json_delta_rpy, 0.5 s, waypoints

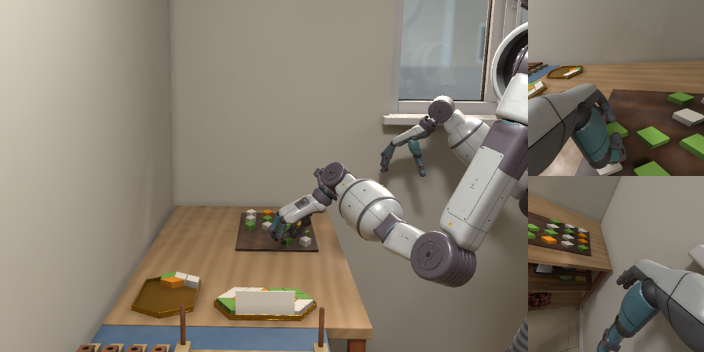R 528 -315 1003, 0 -1 -100, 100 0 0, 119, tips 21 -14 152, 30 130 154, 6 130 155. L 695 198 842, 34 -17 -93, -44 -90 1, 13, tips 24 -33 133, 26 -79 135, 9 -54 91. Base. Camera -196 1636 1384, 55 -81 -20, -83 -56 1

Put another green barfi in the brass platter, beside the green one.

{"right": {"position": {"x": -0.3, "y": 0.2, "z": 0.2}, "thumb": {"thumb_x": -0.1, "thumb_y": 0.1, "thumb_z": 0.0}}, "left": {"position": {"x": 2.3, "y": 12.1, "z": 26.2}, "rotation": {"roll": 0.0, "pitch": 0.0, "yaw": -1.0}, "grip": 0.00, "thumb": {"thumb_x": 0.4, "thumb_y": -7.5, "thumb_z": -2.6}, "index": {"index_x": 1.2, "index_y": 8.1, "index_z": -3.0}, "middle": {"middle_x": 0.0, "middle_y": 0.2, "middle_z": -8.1}}}
